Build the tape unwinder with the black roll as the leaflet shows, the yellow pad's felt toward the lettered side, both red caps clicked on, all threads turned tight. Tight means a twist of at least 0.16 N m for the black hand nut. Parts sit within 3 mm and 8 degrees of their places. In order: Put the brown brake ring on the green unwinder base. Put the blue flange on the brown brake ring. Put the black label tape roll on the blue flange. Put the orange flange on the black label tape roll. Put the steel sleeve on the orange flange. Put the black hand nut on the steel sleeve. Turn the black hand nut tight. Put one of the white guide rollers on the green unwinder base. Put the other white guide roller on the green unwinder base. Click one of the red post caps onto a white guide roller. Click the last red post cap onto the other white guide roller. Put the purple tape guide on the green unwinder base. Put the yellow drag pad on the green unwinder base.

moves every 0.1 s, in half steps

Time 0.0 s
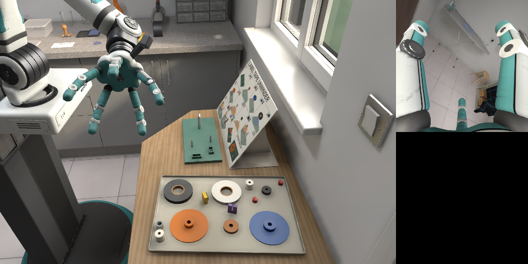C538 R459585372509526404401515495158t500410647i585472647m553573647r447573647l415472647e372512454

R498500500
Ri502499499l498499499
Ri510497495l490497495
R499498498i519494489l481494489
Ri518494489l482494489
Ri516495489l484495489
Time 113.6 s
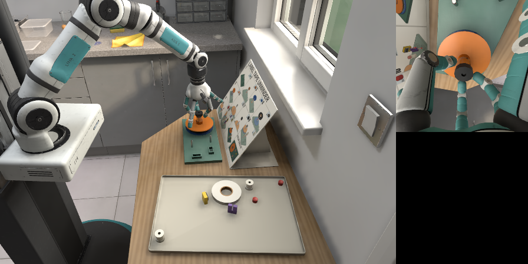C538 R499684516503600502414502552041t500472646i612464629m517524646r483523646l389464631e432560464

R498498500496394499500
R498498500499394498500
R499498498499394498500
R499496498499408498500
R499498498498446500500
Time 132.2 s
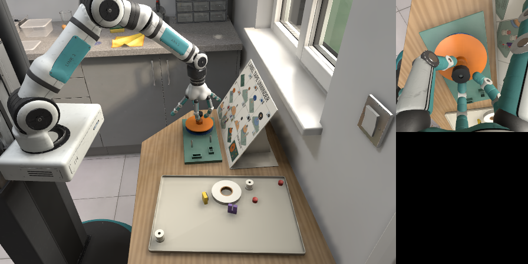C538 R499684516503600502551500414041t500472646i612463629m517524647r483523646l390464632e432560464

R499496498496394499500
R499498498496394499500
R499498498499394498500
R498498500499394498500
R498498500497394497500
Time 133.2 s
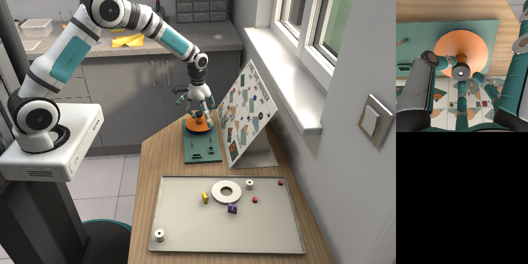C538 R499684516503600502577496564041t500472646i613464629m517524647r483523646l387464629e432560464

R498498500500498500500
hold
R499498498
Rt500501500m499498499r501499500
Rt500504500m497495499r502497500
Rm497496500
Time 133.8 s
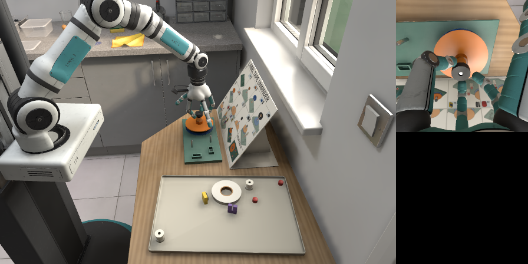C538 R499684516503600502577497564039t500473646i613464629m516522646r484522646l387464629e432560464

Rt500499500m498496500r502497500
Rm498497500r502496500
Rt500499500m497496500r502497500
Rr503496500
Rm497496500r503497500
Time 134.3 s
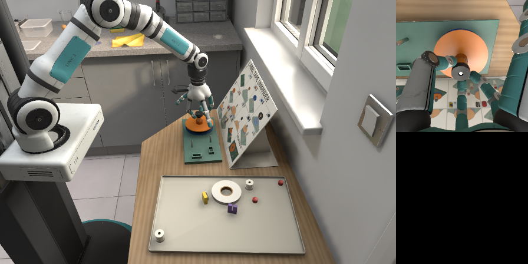C538 R499684516503600502577497564031t500472647i613464629m512517647r487518646l387464629e432560464

Rm497496500r503496500
Rm500500499r503496500
Rt500508497i499500501m496495497r503495497l501500501
Rt500519491i496501504m490487491r509488491l505501504
Rt500522489i494502505m488484489r511486489l506502505
Rt500520489i494502505l506502505
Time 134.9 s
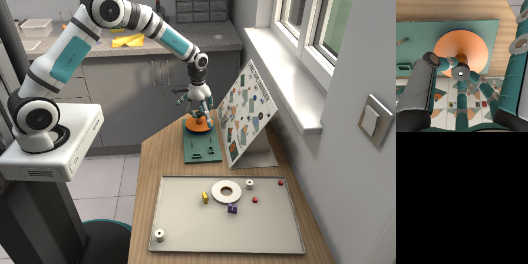C538 R499684516503600502577497564026t500475646i610464632m511515646r489515646l391464632e432560464

R499496498500508500500i494502505m489484489r511485489l506502505
R499496498502544500500i494502505l506502505
R498496500502580500500i494502504l506502504
R496496499504596501500t500521489i494502504m488483488r511484489l506502504
R496496499504600501500t500523487i494502504m486481487r512482487l506502504
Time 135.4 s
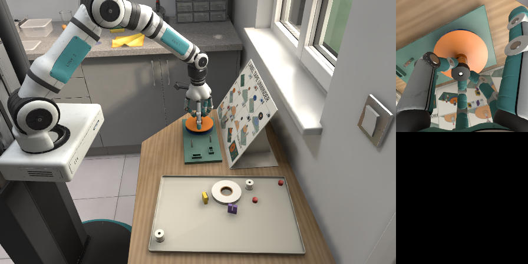C538 R499684515503600502598497520025t500475646i600467639m511515646r489515646l400467639e432560464

R498496501504600501500t500526485i493502504m485479485r514480485l507502504
R498496501504600501500t500527483i493502504m485478483r515479483l507502504
R498496501504600501500i494502503l507502504
R497496503504600501500i495502503l506502503
R497496503504598501500
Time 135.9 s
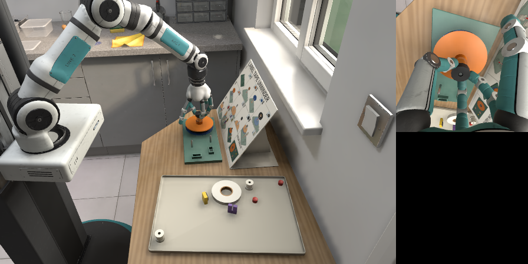C538 R499685515503600501575498434025t500476646i592470644m510515646r489515646l409470644e432560464

R499496506504594501500
R499496506504576501500
R499496506504558501500
R501496506504550501500
R501496506504548499500t500525485
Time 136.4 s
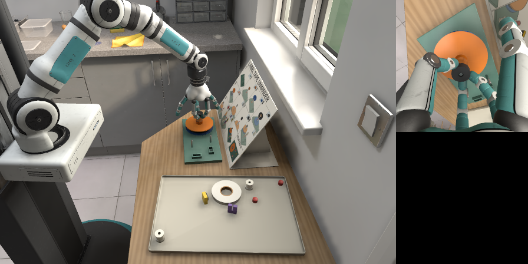C538 R498685515502600501519500402025t500476645i590471645m511516646r490517646l411471645e432560464

R501496506504546499500
R502496507504546499500
R502496507504548499500m482478482r512475483
R502496507504548499500
R502496507504548499500
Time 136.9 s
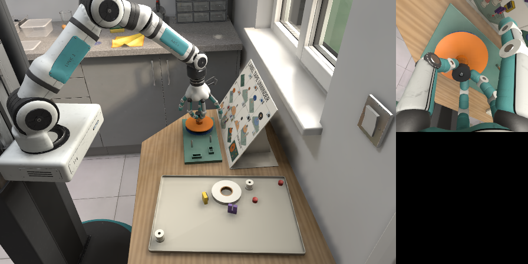C538 R498685515503600501477502403025t500477645i590471645m513515647r493519646l411471645e432560464

R503496505504548499500m479479481r509473483
R503496505502548499500
R503496505502544500500
R501496506502526500500t500523486m479482483r508471482
R501496506502510499500
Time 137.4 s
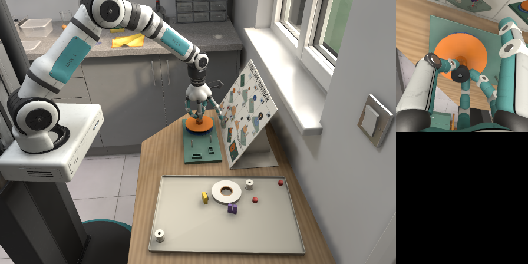C538 R499685514502600501443502418024t500478645i590471645m514512646r495520646l411471645e432560464

Rt501522486m477484483r505469482
hold
R498498500500500500500
Rt501522486m476485483r505468481
hold
Rt501523486m477487484r505468481
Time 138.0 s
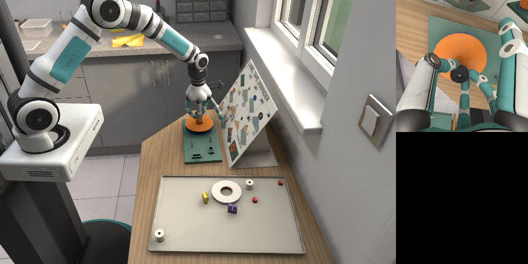C538 R499685514502600500442502418024t500478645i590471645m512512646r494520646l411471645e432560464

R499498498500500500500t501523486m477487484
Rt502523486r504467481
Rt502523486
Rt502523486m478488485r505467480
R499498498500500500500t502523485m478489485
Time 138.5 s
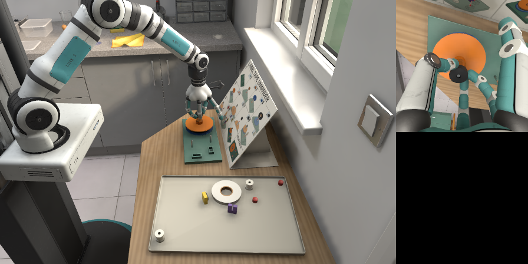C538 R499685514502600500443501418023t500477645i590471645m511511645r492519646l411471645e433560464

Rt502524486
Rt502524486m479489486
Rt502524485m480490486
Rt502524485r507467479
Rt501513494m491493494r506482491
Rt500501500m501500500r501500500
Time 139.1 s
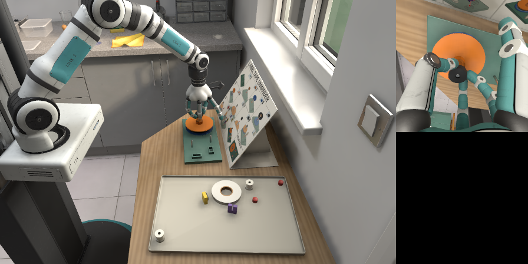C538 R499685513502600500443501418023t500477645i590471645m509512645r490518646l411471645e433560464

Rt500499500r500501500
Rm500501500
Rt500499499m499501499r499499499
Rr498499499
Rt500496500m501504499r496502500
Rt500495500
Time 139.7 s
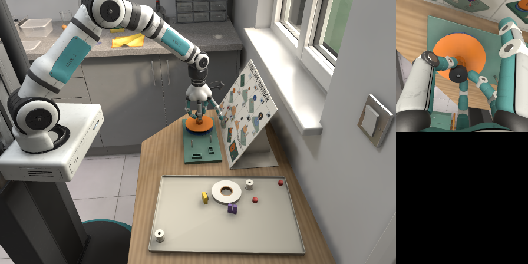C538 R499685514502600500443501418031t500473645i590471645m512515645r488521646l411471645e433560464

Rt500497500r496503500
Rt500499500i507498496m502503501r497502500l493498497
R498484501502500499500t500500501i513496492m504506501r497502500l487496493
R497460505505502497500t500501501i513496492m504506501r498501500l487496492
R501442488506498493500i513496491m503505501r498500500l485495489
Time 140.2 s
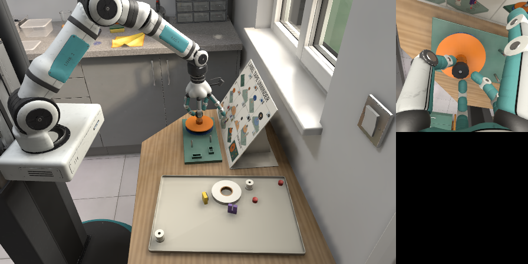C538 R499680515504600502442504419040t500471646i601467638m516521646r484524646l399467639e431558463

R506438450509492490500i512496491l488496491
R513450413511486480500i509497492l491497493
R517468389513484470500l495498496
R518486377513482464500i502499498
R520498375507482463500i504499496
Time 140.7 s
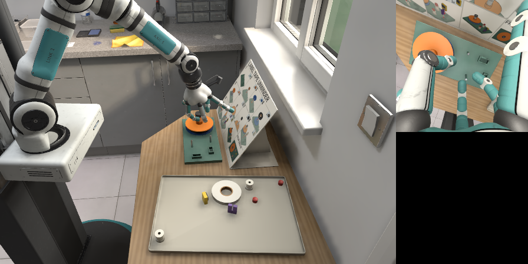C538 R503671492523596513455523414041t500471646i609465633m517523646r483523646l388463630e421544446

R522504376500484467500i504499496l499500499
R525506379494486474500i503499497
R532508378488486483500i503499497
R539508380483484494500
R551510385480484505500
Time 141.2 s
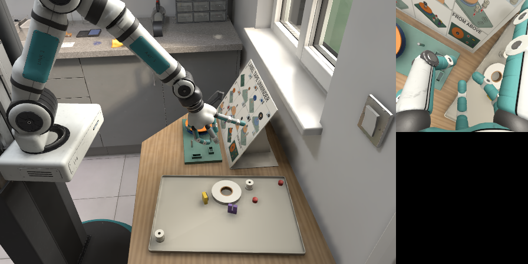C538 R513673457539591512475523406041t500471646i612464631m517523646r483523646l387463629e420541435

R560510389477484517500
R569512402479484526500
R577514418484486531500
R582518435488486532500
R581522447491488531500
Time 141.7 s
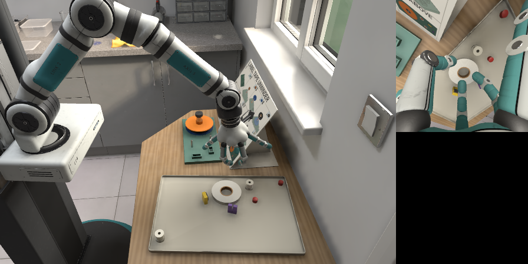C538 R533678435513599502486504401041t500471646i612464630m517523646r483523646l387463629e439554429

R572534458494488525500
R562550466497490520500
R543558473499492512500
R522556487
R505540495
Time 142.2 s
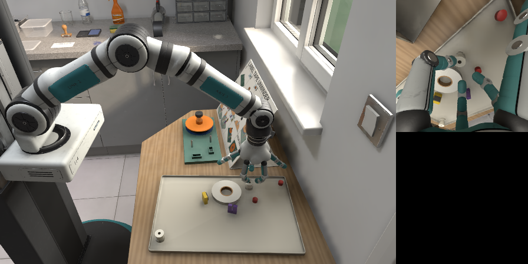C538 R545691428500600500492500400041t500471646i612464630m517523646r483523646l387463629e457575426

hold
R499502498
R499498498500500500500
hold
hold
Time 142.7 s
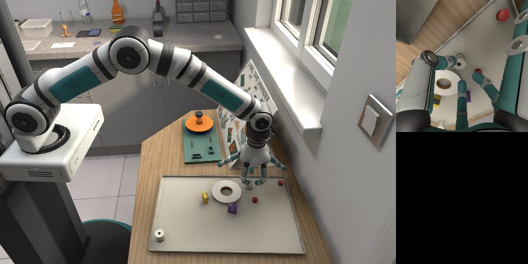C538 R545693428500600500492500400041t500471646i612464630m517523646r483523646l387463629e458577426

R497522503500506500500i501499499
R496544509500510500500t500504499i500499500m498497499r502497499l502501501
R494552507500508500500t500501500i501499499m500499500r500499500l500500499
R498542501t500502499i501500499m499498499r501498499l499500500
R498524500t500506498i498501502m497496498r503495498l502500502
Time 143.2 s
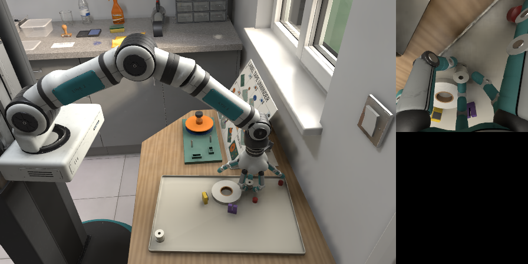C538 R544703430500600500487500401037t500474646i612463630m516521646r484522646l388464629e460582427

R498506500t500499501i501500499m500501501r500500501l499500500
hold
hold
Rt500501500m500500501r501500500
Rt500505500m497496500r503496500
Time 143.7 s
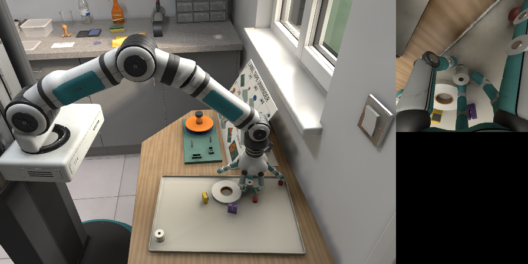C538 R544703430500600500487500401037t500474646i611464631m516522647r485521647l387464629e461582427

hold
Rt500505500m496495499r503496500
Rt500505500m497495500r503496500
Rt500505500m497496500r503496500
Rt500505500m497496500r503496500
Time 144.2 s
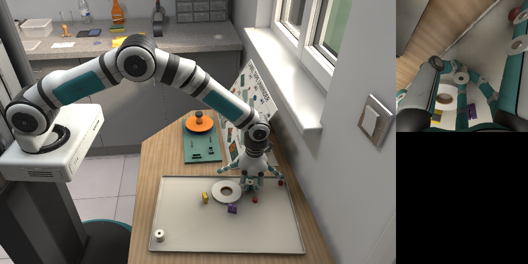C538 R544703430500600500487500401021t500482647i611464631m511515647r489516647l387464629e461582427

Rt500505500m497495500r503495500
Rt500500499m497496500r501499500
Rt500504498m498497498r503496498
Rt500511494i499500501m494493494r506491494l502500502
Rt500518490i496501503m492489491r509487491l506502505
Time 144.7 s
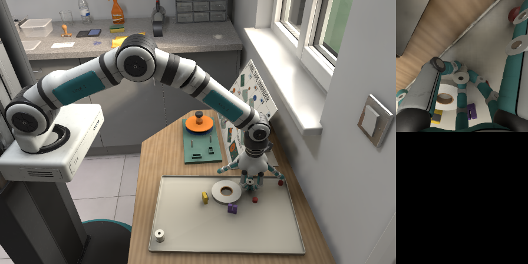C538 R544703430500600500487500401017t500483647i611464631m509513647r490514647l387464629e461582427

R499494498t500514492i493502506m493491494r508489493l507502506
R499476496i493502505m494491494l506502505
R498454493i494502505l506502505
R493436478500498500500i494502505l506502505
R482432465500496500500i494502504r507489493l506502504
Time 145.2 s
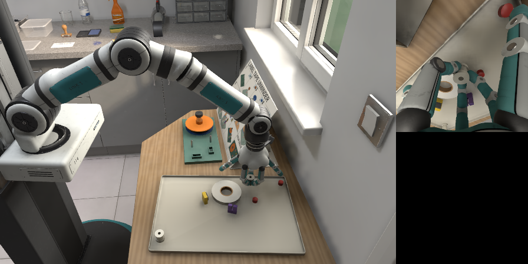C538 R544694427500600500488500401016t500484646i601467639m509513646r490514647l397467638e458577426

R445446470500484500500i497501502l505501503
R408464490500472500500i498501501
R387478508500464500500i497501502l505501503
R385484517500462500500t500515492m493489493r508488492l505502503
R391488535500462502500t500517490i496501502m492488492r509486491
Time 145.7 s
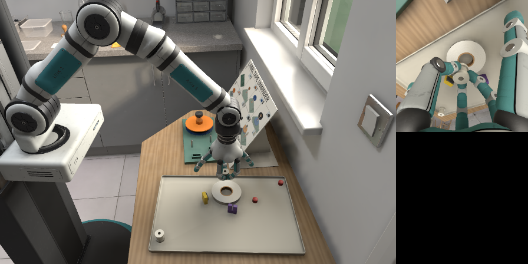C538 R519686427501600500516500401016t500484646i596469642m509512646r490514647l405469643e443558425

R402486555500464502500t500518489i498501501m491487491r510485490l503501502
R425486579500464502500l503501501
R448484596500462500500i498501501
R474484609501462502500
R493486614501462502500l503501501
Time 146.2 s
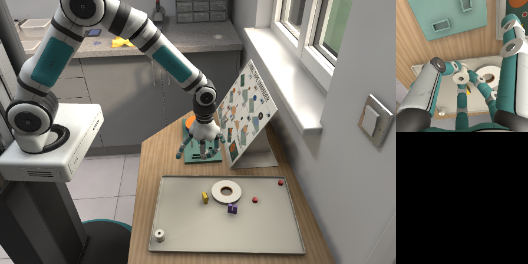C538 R504683451500600499549499413015t500484646i593470644m509512646r490514647l409470644e432549434

R510488613502464500500i498501501
R516488613502464500500
R520492614502462500500
R520498612500462500500
R519508601500466500500i498500501r510485489
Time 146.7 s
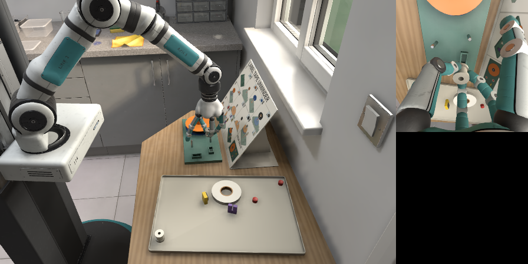C538 R509682482500600499575499434015t500484646i592470644m509512646r490514647l411471645e435555448

R515518584502472500500
R508530553502482499500
R504536526502492499500
R501524506
hold
